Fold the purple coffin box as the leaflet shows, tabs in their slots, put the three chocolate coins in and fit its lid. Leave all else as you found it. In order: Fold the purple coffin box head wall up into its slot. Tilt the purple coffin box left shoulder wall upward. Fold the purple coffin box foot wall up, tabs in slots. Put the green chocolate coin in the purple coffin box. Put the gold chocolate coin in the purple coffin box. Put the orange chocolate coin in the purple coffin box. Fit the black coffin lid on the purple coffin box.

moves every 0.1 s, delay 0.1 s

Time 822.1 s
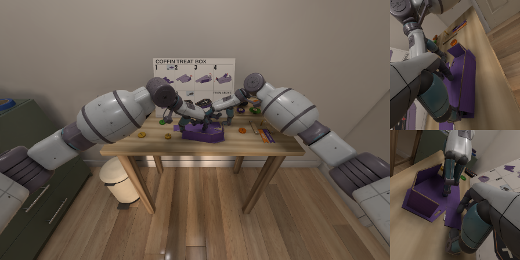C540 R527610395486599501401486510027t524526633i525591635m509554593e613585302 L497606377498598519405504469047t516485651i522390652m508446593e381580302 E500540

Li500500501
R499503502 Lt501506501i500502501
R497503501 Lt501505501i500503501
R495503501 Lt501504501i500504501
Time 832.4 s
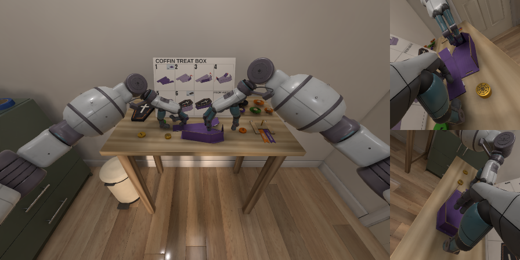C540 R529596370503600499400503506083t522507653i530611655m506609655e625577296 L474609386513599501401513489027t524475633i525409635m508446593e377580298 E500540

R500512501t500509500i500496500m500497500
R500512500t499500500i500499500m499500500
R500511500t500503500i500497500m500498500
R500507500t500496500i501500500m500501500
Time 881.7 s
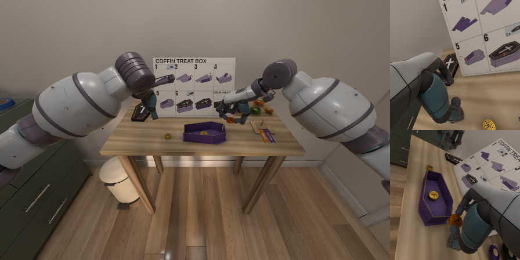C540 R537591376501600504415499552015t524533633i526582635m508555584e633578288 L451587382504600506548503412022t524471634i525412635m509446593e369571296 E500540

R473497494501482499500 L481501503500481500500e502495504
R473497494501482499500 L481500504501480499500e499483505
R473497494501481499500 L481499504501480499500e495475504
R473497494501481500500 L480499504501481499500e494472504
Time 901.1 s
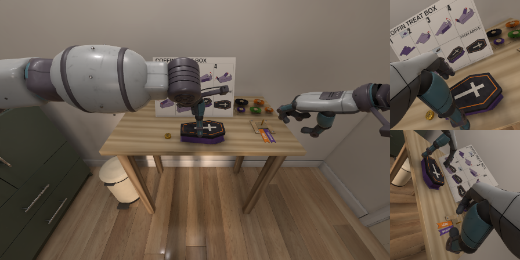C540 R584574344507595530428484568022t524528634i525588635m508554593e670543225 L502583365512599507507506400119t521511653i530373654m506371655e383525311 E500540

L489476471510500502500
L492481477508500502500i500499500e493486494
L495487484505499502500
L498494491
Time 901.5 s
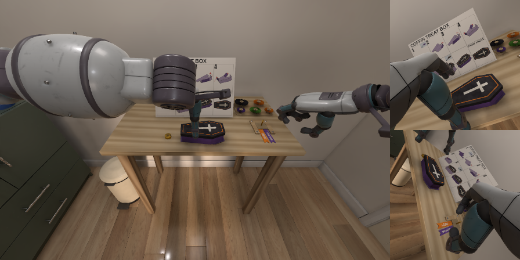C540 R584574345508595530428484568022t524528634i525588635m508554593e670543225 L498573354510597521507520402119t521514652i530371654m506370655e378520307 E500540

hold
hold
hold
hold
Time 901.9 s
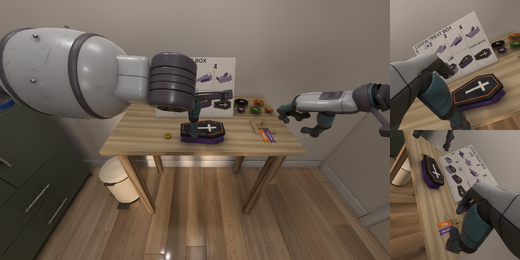C540 R584574344508595530428484568022t524528634i525588635m508554593e670543225 L497571352509597523508522403119t521514652i530372654m506370655e378518307 E500540

hold
hold
hold
hold
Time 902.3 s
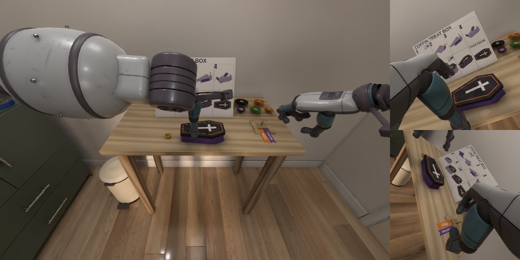C540 R584574344508595530428484568022t524528634i525588635m508554593e670543225 L497571352509597522507522403119t521514652i530372654m506370655e378518307 E500540

hold
hold
hold
hold
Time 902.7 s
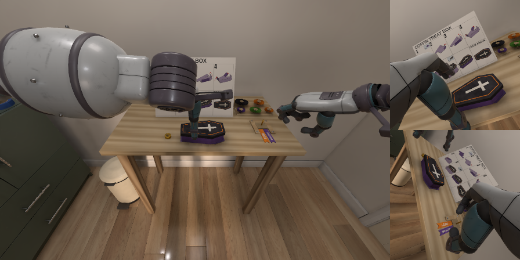C540 R584574344508595530428484568022t524528634i525588635m508554593e670543225 L497571352509597522507522403119t521514652i530372654m506370655e378518307 E500540

done
